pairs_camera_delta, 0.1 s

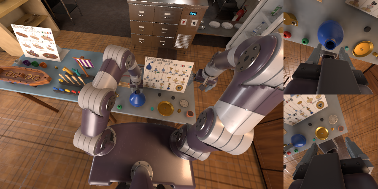R 334 -51 640, 6 38 92, 92 35 -20, 94. L -37 -30 866, 0 49 87, 100 3 -2, 60. Base. Camera 930, 0 -49 -87

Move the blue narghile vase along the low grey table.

R: position x=+0 y=+0 z=+0 | L: position x=-1 y=+2 z=+7
